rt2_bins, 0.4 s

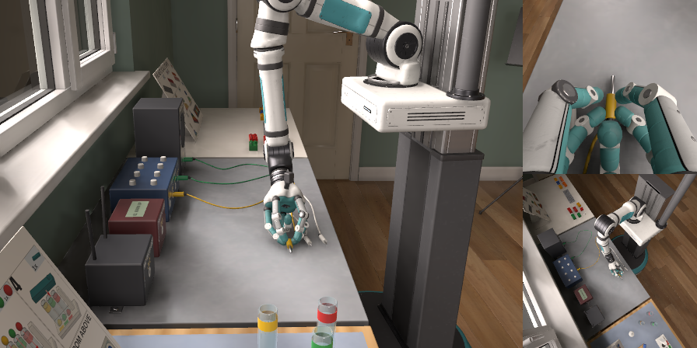R 380 249 753, 1 76 -65, 58 -54 -62, 24, tips 0 -26 147, 23 -8 147, 9 9 145, 12 -17 93, -11 -5 145. Base. Camera 625 1409 1357, -14 -93 -35, -99 14 1

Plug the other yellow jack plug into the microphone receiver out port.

0 128 128 142 128 128 128 240 128 128 128 128 128 128 128 128 128 128 128 128 128 128 128 128 128 128
